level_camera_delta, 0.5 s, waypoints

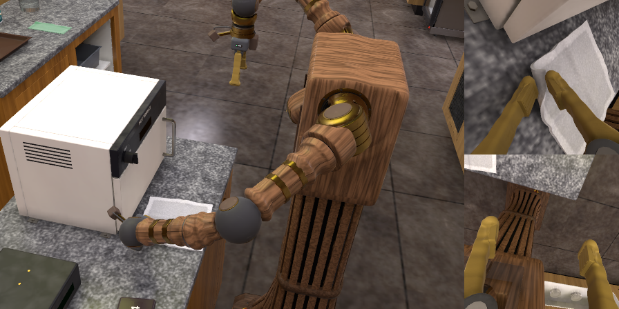R 69 633 1293, 0 100 0, 19 0 98, 100. L -173 974 956, -3 71 70, 34 -65 68, 12. Camera 1007, 5 58 81, 100 -8 0

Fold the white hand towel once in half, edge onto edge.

R500500500 L500487479487493492514
